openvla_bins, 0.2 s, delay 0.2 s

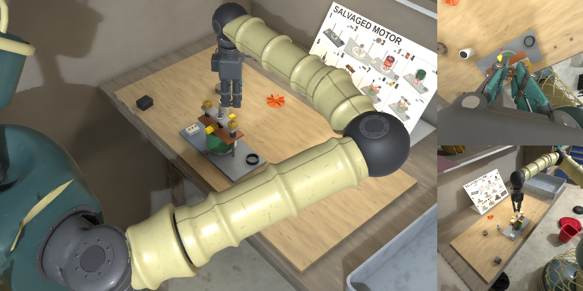R 35 -126 1363, 3 71 70, -12 70 -70, 17. Base. Camera 1068, -3 -71 -70

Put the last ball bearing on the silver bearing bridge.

118 129 130 127 128 128 0 128 128 128
